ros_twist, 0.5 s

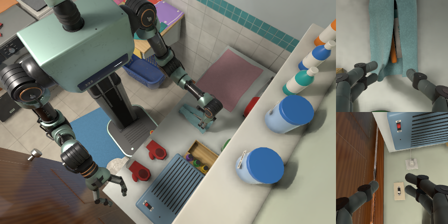R 511 -260 1211, 77 0 -64, 0 100 0, 45, tips 0 -32 145, 12 31 146, -12 30 146. L 479 332 927, -1 4 -100, -14 99 4, 49, tips 0 34 145, 12 -32 147, -12 -32 146. Base. Camera 617 -85 2033, -28 24 -93, 65 76 0

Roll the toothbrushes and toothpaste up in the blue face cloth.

right_twist: {linear: {x: 0.000, y: 0.000, z: 0.000}, angular: {x: 0.00, y: 0.00, z: 0.00}}
right_gripper: {position: 0.045}
right_thumb: {thumb_x: 0.000, thumb_y: 0.000, thumb_z: 0.000}
right_index: {index_x: 0.000, index_y: 0.000, index_z: 0.000}
right_middle: {middle_x: 0.000, middle_y: 0.000, middle_z: 0.000}
left_twist: {linear: {x: -0.046, y: -0.013, z: 0.002}, angular: {x: 0.20, y: 0.01, z: 0.11}}
left_gripper: {position: 0.067}
left_thumb: {thumb_x: 0.000, thumb_y: 0.008, thumb_z: 0.000}
left_index: {index_x: 0.000, index_y: -0.010, index_z: 0.000}
left_middle: {middle_x: 0.000, middle_y: -0.011, middle_z: 0.000}
cmd_vel: {linear: {x: 0.000, y: 0.000}, angular: {z: 0.000}}
